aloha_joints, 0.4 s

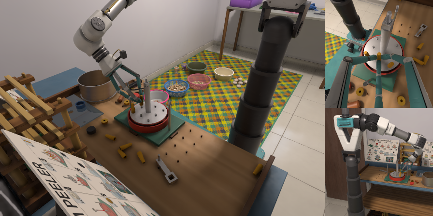R joints 36 61 -55 84 107 -79 16, 424 -338 108, -23 58 -78, 95 -4 -31, 9, tips 0 -12 199, 11 7 199, -7 4 198. Torso joints 540. Base. Camera 866 172 567, -60 -53 -60, -65 76 -2
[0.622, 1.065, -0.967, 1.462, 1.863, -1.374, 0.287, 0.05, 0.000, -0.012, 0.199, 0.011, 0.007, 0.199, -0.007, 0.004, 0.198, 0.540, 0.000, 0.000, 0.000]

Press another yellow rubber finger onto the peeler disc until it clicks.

[0.610, 1.036, -0.947, 1.372, 1.917, -1.401, 0.196, 0.00, 0.000, -0.008, 0.197, 0.007, 0.002, 0.197, -0.008, 0.005, 0.198, 0.540, 0.000, 0.000, 0.000]
